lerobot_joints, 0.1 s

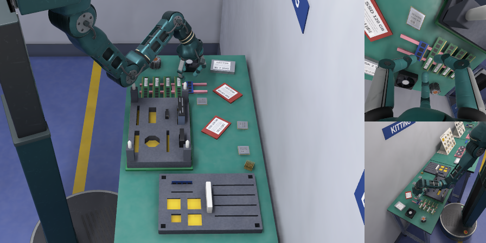R joints -24 22 93 -28 -91 -136, 506 142 90, -6 1 -100, -89 44 6, 43, tips 0 -30 152, 26 15 153, -26 15 152. Torso joints 731. Base. Camera -128 -1233 1351, 29 64 -71, 92 -40 1
{"j1.pos": -24.2, "j2.pos": 22.4, "j3.pos": 93.2, "j4.pos": -27.9, "j5.pos": -90.9, "j6.pos": -136.5, "grip.pos": 29, "thumb_x.pos": 0.0, "thumb_y.pos": -30.0, "thumb_z.pos": 152.4, "index_x.pos": 25.8, "index_y.pos": 14.9, "index_z.pos": 152.6, "middle_x.pos": -26.2, "middle_y.pos": 15.1, "middle_z.pos": 152.0, "t1.pos": 731.0, "forward.pos": 0.0, "left.pos": 0.0, "turn_left.pos": 0.0}

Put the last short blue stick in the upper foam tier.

{"j1.pos": -24.0, "j2.pos": 20.5, "j3.pos": 88.4, "j4.pos": -25.5, "j5.pos": -82.4, "j6.pos": -136.8, "grip.pos": 29, "thumb_x.pos": 0.0, "thumb_y.pos": -29.4, "thumb_z.pos": 152.4, "index_x.pos": 25.1, "index_y.pos": 14.3, "index_z.pos": 152.4, "middle_x.pos": -26.4, "middle_y.pos": 15.0, "middle_z.pos": 152.0, "t1.pos": 731.0, "forward.pos": 0.0, "left.pos": 0.0, "turn_left.pos": 0.0}
